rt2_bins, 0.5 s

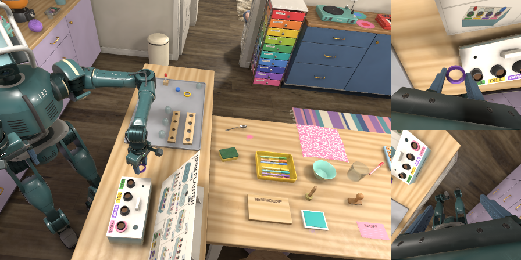R 383 -165 377, 0 0 -100, 0 -100 0, 110. L 488 207 135, -2 -1 -100, 26 -96 0, 43. Base. Camera 1055 -180 1084, -42 55 -72, 74 66 7

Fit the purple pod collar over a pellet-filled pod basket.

0 128 128 128 128 128 128 0 173 46 129 126 127 82 159 128 128 128
